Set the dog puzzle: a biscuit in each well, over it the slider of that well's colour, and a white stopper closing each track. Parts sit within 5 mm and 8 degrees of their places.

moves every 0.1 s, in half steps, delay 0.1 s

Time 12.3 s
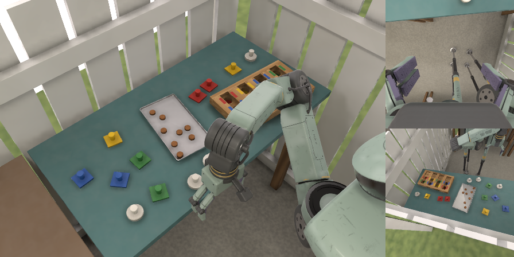C551 R517693352500600500579500562120e567665419

hold
B504498500
B514493500
B527485500
B539479500
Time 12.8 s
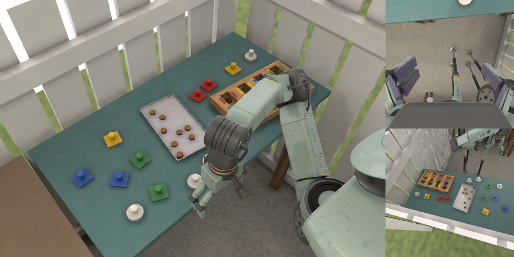C551 R516693355500600500579500562120e566664422

B548474500
B553471499
B554470499
B551472500
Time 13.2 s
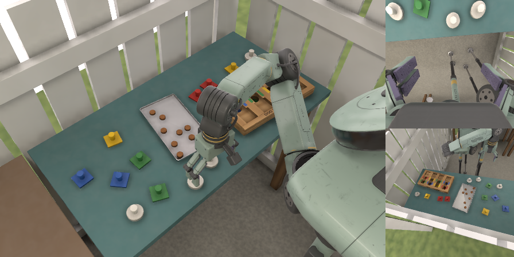C551 R512693382500600500579500561120e562664449

B543477500
B532483500
B519490500
hold
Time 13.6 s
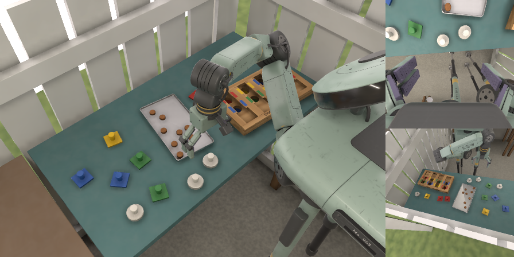C551 R510693398500600499579500561120e560665464

hold
hold
hold
hold
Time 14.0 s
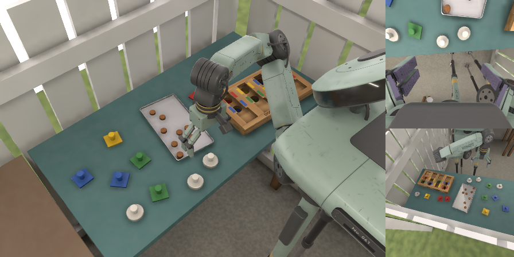C551 R510693398500600500579500561120e559665465

hold
R490510515500504500460
R479522534500508500460
R464534558500520500460
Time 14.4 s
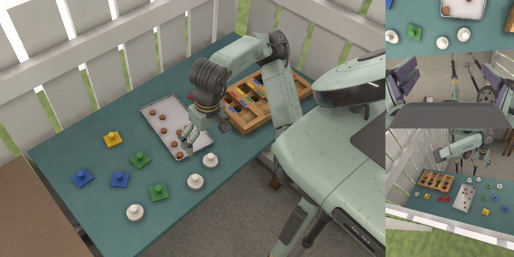C551 R508694400500600500580500560117e560665466

R455540575500530500460
R450546581500536500460
R449550582502538501460
R447554584502538501460
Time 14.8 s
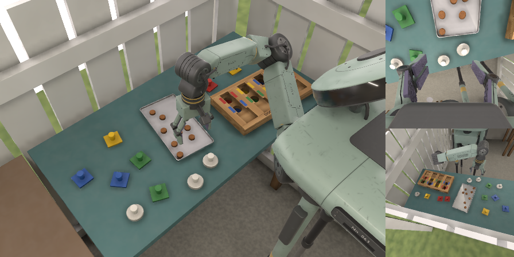C551 R497705417501600499592499538080e564673470

R449556582502538501460
R449558585502538501462e511520509
R447558584502538501500e505518507
R447556584502538501500
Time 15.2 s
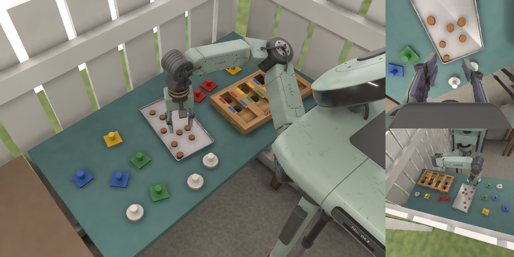C551 R487716434501600499599499512043e565677472

R447556584502538501500
R447554584503538503500
R449550582503538503500
R454544573500538503500
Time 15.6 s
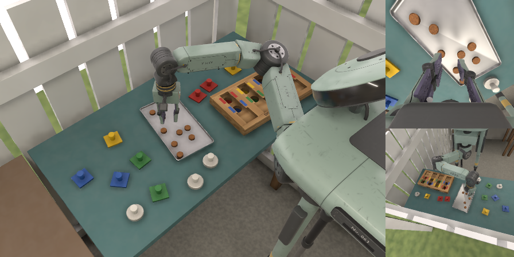C551 R477727450501600500599499488033e563681473

R461538561500536503500
R471530546502526501500
R481522529502514501500
R490510512502506501500
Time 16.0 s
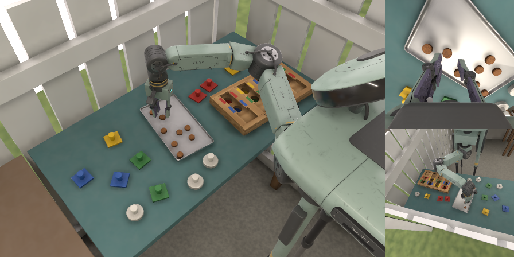C551 R470735462501600499594499466033e559685473

hold
hold
R500500500
R500502500
R501514498
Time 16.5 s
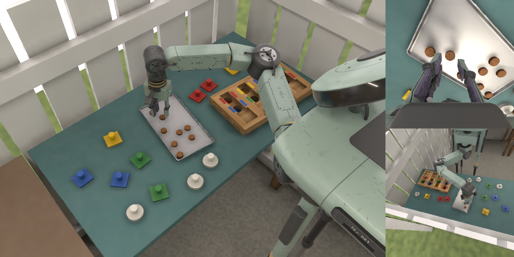C551 R470735462500600500594500466033e558685473

R503526500
R502528501
R500522500502500501489
R500514500
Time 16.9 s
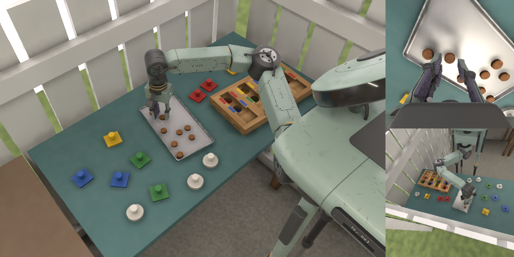C551 R470740462500600500594500466033e559688474

R500506500
hold
hold
hold
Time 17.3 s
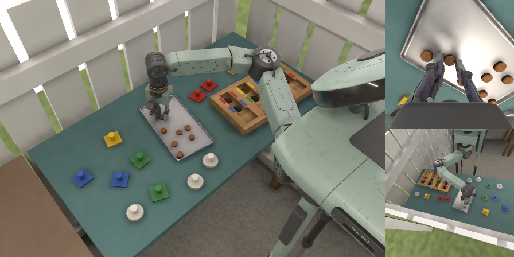C551 R470741462500600501594501466023e559688474

R502500501
R518492510
R540482521500502500500
R568472534500504500500
R590468545498506499500
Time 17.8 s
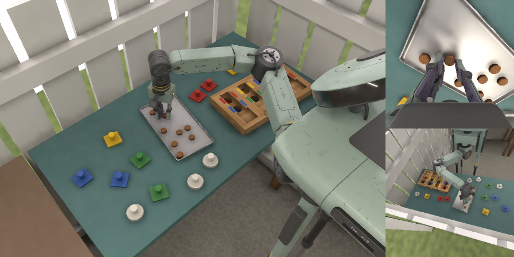C551 R475738465499600501594501465023e567686475

R598468551498508499500
R599468553498508499500
R599470550500506500500
R602472553501506498500
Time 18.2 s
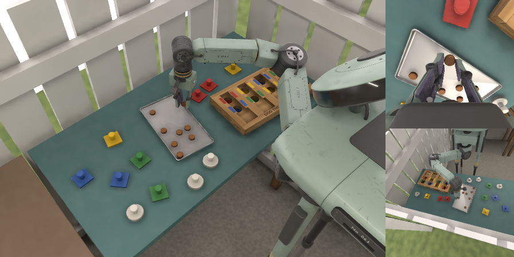C551 R496732476499600500592501460023e588685474

R599476550500506497500
R598480551498508499500
R596486550498508499500e580488471
R596490550501506498500e579474462
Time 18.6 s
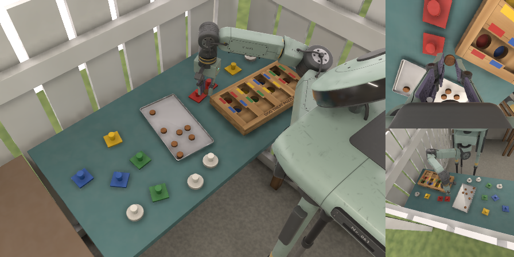C551 R517727486499600500589501455023e606684469

R598492551501506498500e574482463
R599494550500508500500
R601498551498508499500
R602502553500508497500
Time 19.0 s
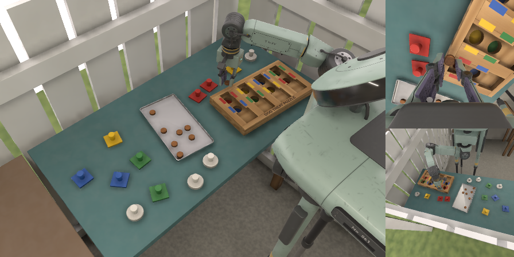C551 R538725497499600500587501451023e621683461

R599504553501506498500
R596506550501506498500e545494465
R601508551500506500500e541482461
R599510550500508500500e537492466
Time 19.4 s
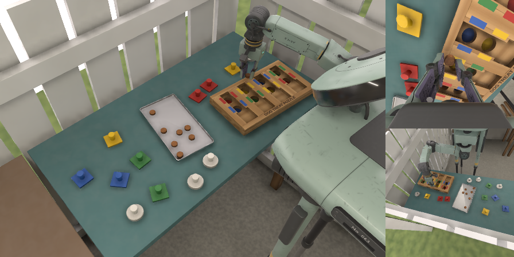C551 R556726507499600500585501447023e629684456

R598514551501508498500e531508476
R595516549501506498500e525514482
R582518543501506498500
R561520530501506498500
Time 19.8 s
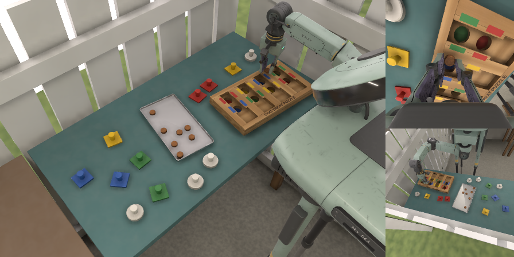C551 R579729518499600500582501443023e637685450

R539518520501506498500
R516514509
R503508503
hold
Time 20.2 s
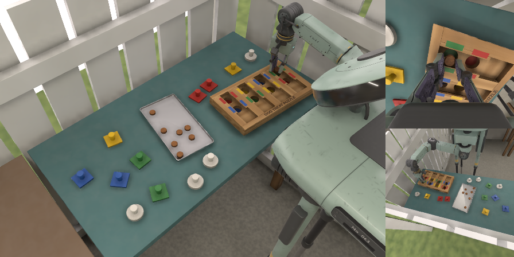C551 R586732522500600500580500440023e638686449

hold
hold
R500500500
R501500498500500500509
hold
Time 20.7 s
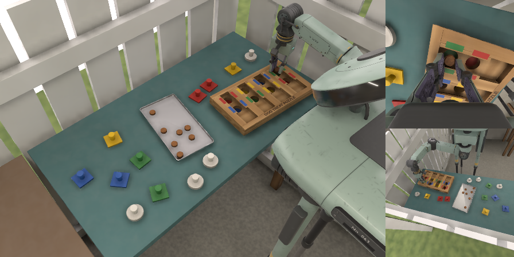C551 R586733522500600501580500440024e638686449

hold
hold
R498500499
R485492487
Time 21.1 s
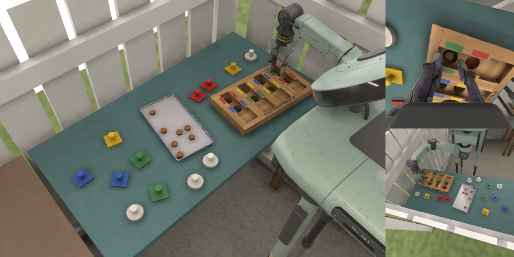C551 R586733522500600501580500440032e638686449

R465484473499502502500
R438480453500506500500
R418480439500508500500
R408482430500508500500
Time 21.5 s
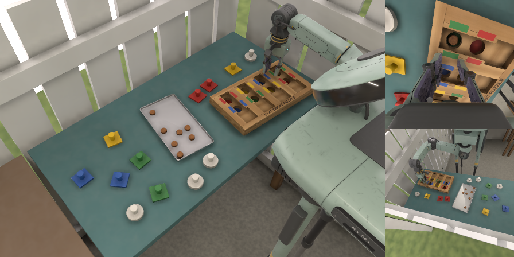C551 R575729513500600501578500438032e637683449

R408484430499508502500
R409490428497508500500
R409492428497508500500
R406496428499508502500
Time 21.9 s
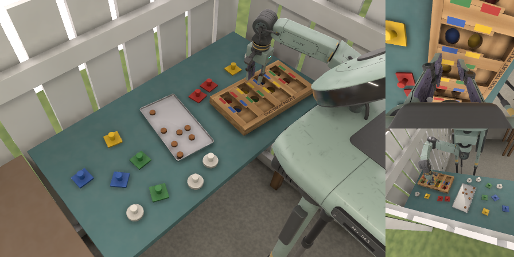C551 R558727500500600500575500434032e634680451

R406498428499508502500
R409500431500508500500e454474524
R406502428499508502500e445470524
R408506430499510502500e442494535
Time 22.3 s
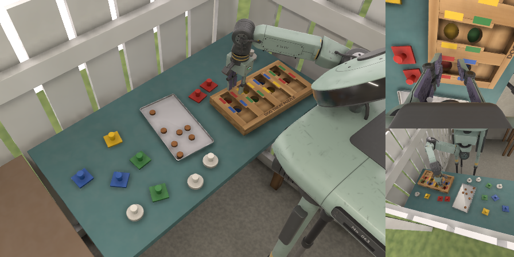C551 R539727485501600501571500429032e625675456

R408508430499510502500e433514545
R411510432499508502500
R410512429500508500500
R409518428502508501500e412514538
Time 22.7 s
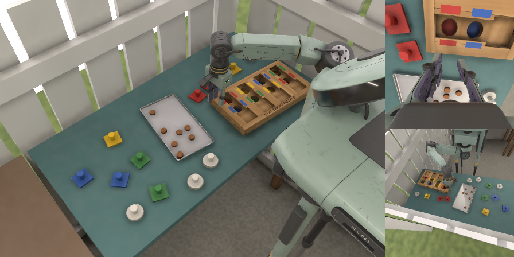C551 R519728470500600500566500425032e611674464

R411520432500508503500e411524537
R418522439499508502500e414512527
R430520446499508502500e423494513
R453516463e449496507
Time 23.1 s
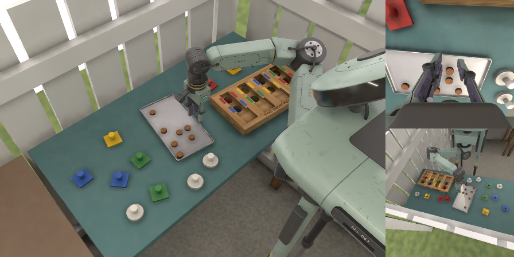C551 R500733455501600500561500421032e588675471

R471512478500504503500
R486508491
hold
hold
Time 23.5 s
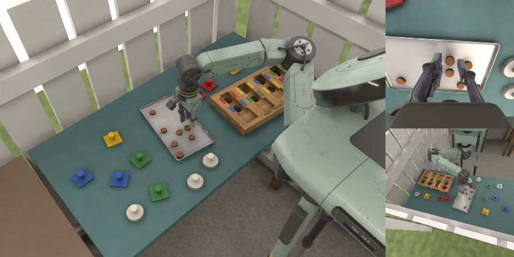C551 R496735452500600500559501420032e584675472

hold
R500514500
R500526500
R500530500
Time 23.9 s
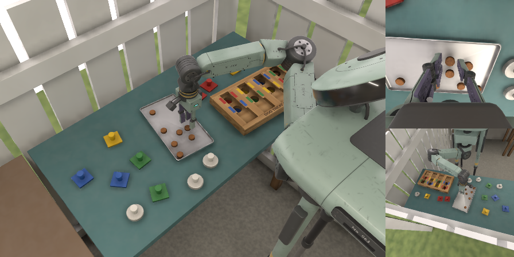C551 R496738452499600500559500420032e584676472

R502524501498500499490
R503514500
R500504500
hold
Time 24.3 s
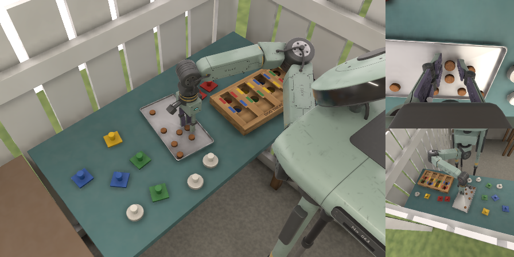C551 R496741452500600500559500420032e584678473

hold
hold
R502498501
R509488505
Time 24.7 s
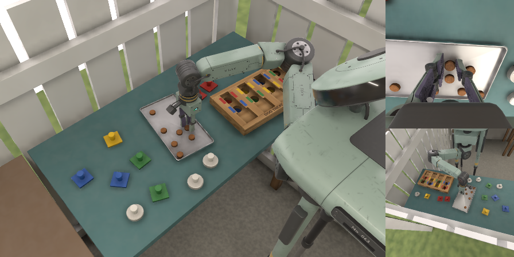C551 R496741452500600500559500420023e584678473

R521476512
R543466526
R564464539
R582462549
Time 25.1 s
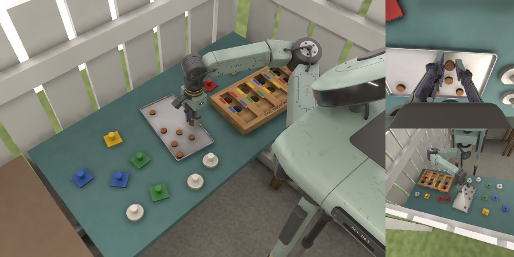C551 R502736456500600500559500420023e589677471

R589464552
R590470555501500498500
R590474555
R590480555
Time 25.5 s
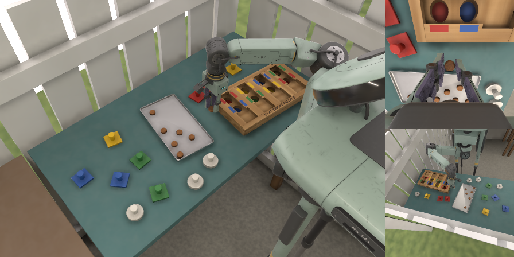C551 R523728468500600500559500420023e613678464

R588484554
R590490555
R590492555
R590496555
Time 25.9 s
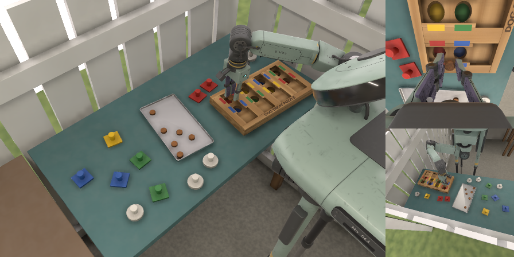C551 R539725478499600500559500420023e624681459

R589500552e553488450
R591502553e548484449
R591502553e539498460
R588506554e536516470
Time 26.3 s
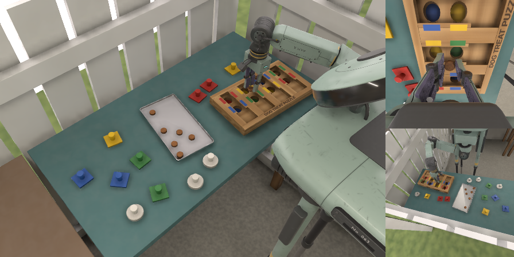C551 R560725490500600500559500420023e638682447

R591508556
R590510555
R590512555e520490470
R590514555e516484472
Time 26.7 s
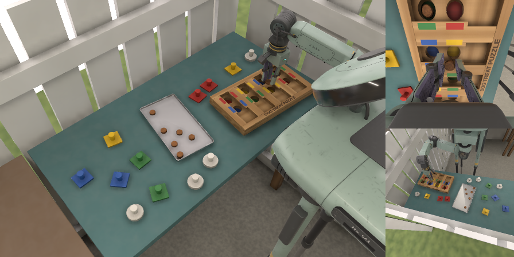C551 R577727501499600500559500420023e643685443

R587514552e513498482
R573518544
R554520532
R533516520
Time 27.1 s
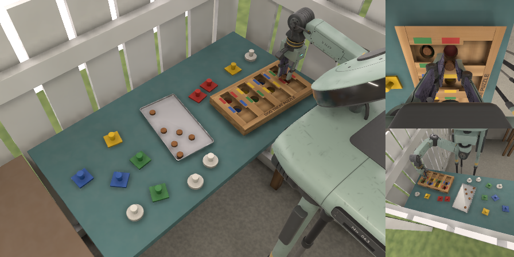C551 R595731511499600500559500420023e647685439

R515512510
R503508503
hold
hold
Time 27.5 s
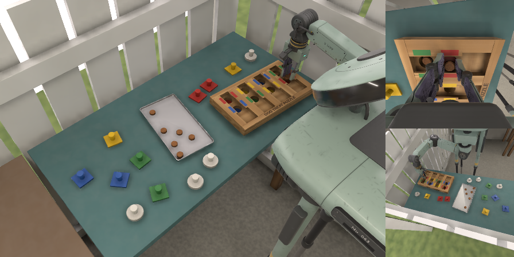C551 R597733513500600500559500420023e647686438

hold
R500500500500500500509
hold
hold
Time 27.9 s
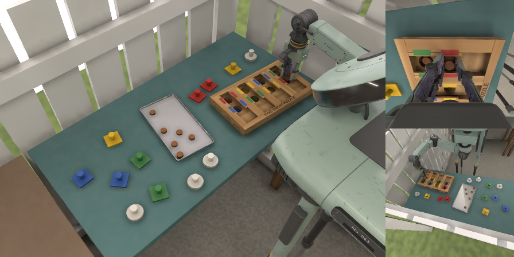C551 R597733513500600500559500420027e647686438

hold
R494496498
R485490490
R467484474
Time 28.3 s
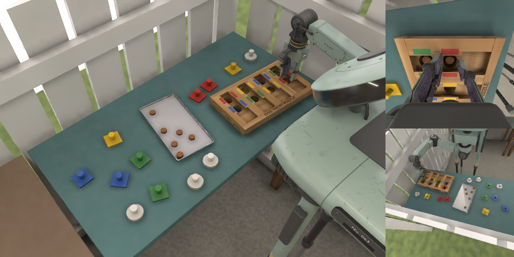C551 R596732512500600500559500420032e647686439

R444482458
R426480445
R414482438
R408486432
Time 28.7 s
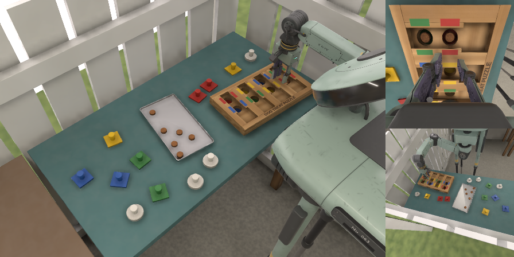C551 R584729503500600501559500420032e646683438

R406490431
R408494432
R408496432
R408498432
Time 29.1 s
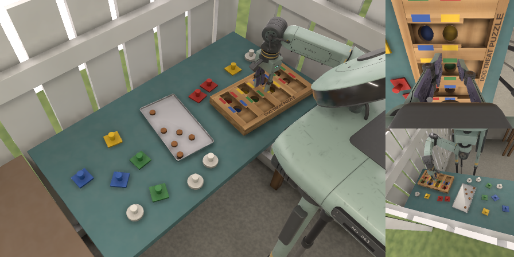C551 R562727487500600501559500420032e640677443

R408498432
R409500431
R406502431e445500550
R406506431e437506556
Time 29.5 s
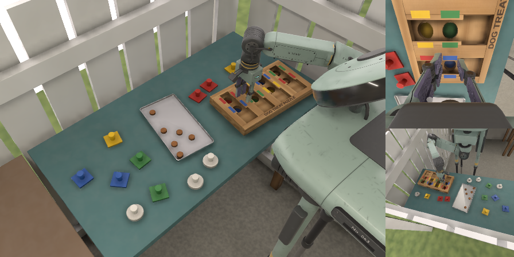C551 R545726474501600501559500419032e633674448

R408508432e430498551
R408510432e421508556
R409512434e412512554
R408516432e404496545
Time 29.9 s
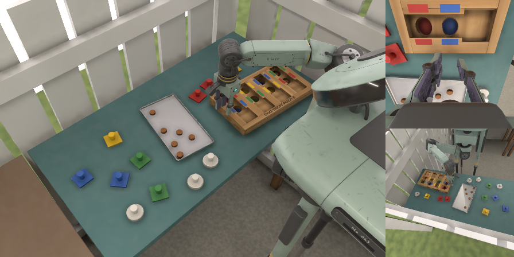C551 R524729458501600500559500420032e613675463

R406518431e399502542
R414520435e397518541
R424520444e407516529
R440518457
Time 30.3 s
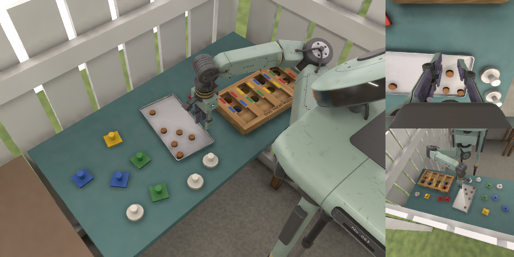C551 R505733445501600500559500420032e591676471

R461512472
R479508485
hold
hold
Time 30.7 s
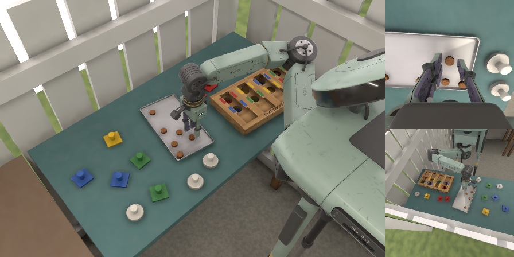C551 R500735441501600500559500420032e584675471

R500500500
hold
R500508500
R500522500
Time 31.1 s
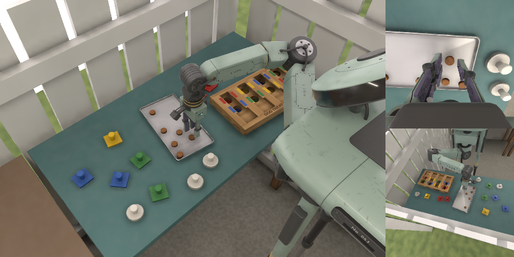C551 R500735441500600500559500420032e585676472

R499530502
R499528502
R500518500500498500490
R500508500
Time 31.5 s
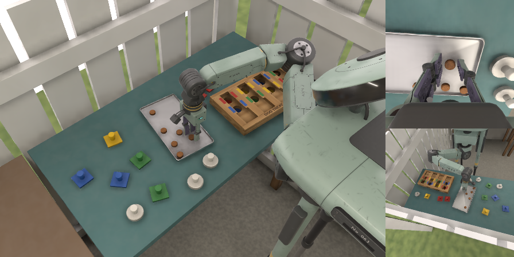C551 R500740441500600500560500420031e584678472

R500504500
hold
hold
hold
R505494504
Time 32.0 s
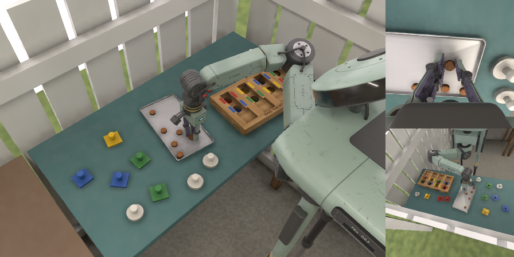C551 R500741441500600500560500420023e584678473

R514484512
R529472527
R546464547
R562462563
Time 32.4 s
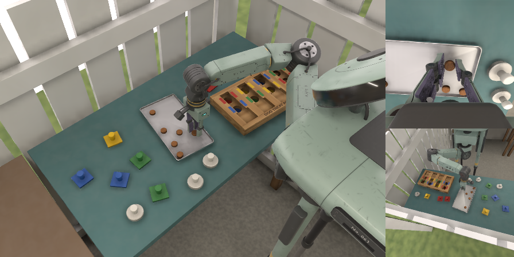C551 R505736446500600500560500420023e592678471

R573462572
R576466575
R579470577
R579476577
